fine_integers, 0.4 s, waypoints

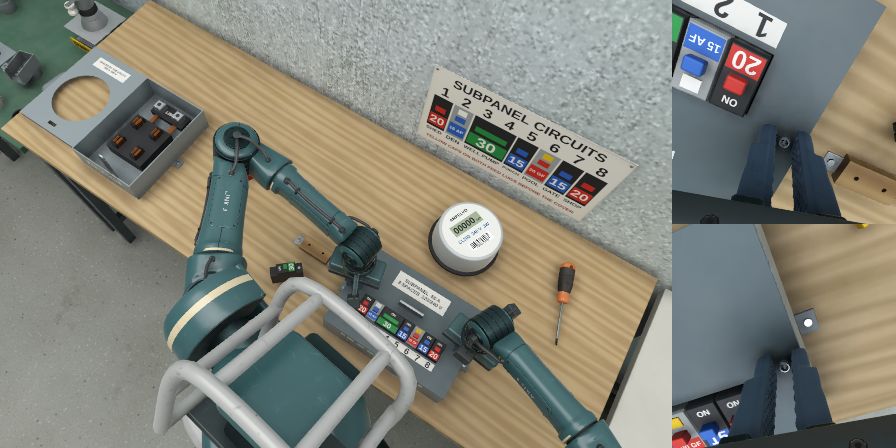R 394 -90 909, 0 -1 -100, 15 -99 1, 14. L 321 170 909, -1 0 -100, -48 88 1, 14. Base. Camera 52 -62 1977, 28 31 -91, 76 -65 1
39379,-8975,90932,31271,2372,-13,1367,32094,16961,90937,7791,-30377,-61,1369,0,0,0

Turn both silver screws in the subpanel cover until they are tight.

39391,-9004,90912,26436,16915,-62,1367,32077,16993,90921,21253,-23034,-60,1369,-14,11,3
